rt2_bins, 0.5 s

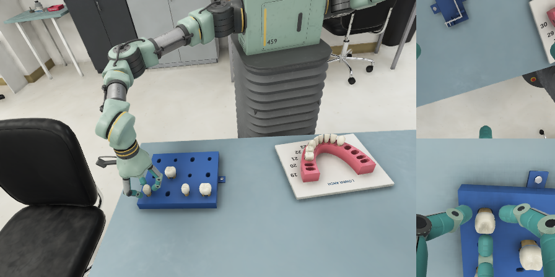R 505 -530 60, 0 0 -100, -80 60 0, 35, tips 0 -26 147, 22 13 147, -22 12 146. L 576 323 291, 0 0 -100, 0 -100 0, 142, tips 0 82 147, 71 -41 147, -71 -41 147. Base. Camera 987 -313 628, -76 -1 -65, 9 99 -13

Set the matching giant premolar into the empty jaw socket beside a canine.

0 128 129 128 128 128 128 203 128 132 128 125 127 128 131 126 129 128 128 128 128 128 128 0 128 128 128 128 128 128 128 128 128 128 128 128
